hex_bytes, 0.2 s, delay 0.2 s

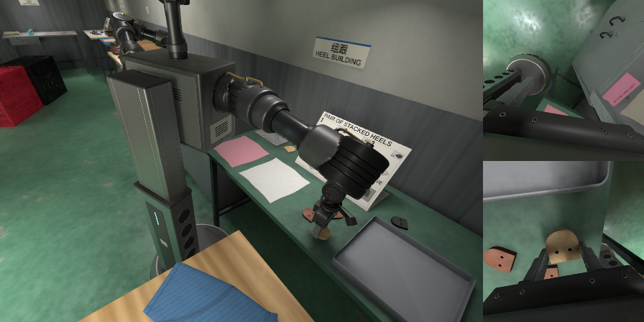R 313 690 530, -1 100 0, -70 -1 -71, 57. L -349 483 1303, 0 100 0, 57 0 82, 110. Base. Camera 723, 2 59 81, 100 -3 0

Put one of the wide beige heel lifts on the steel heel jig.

6046987657FD7E86958BA800800800800800800000800800800
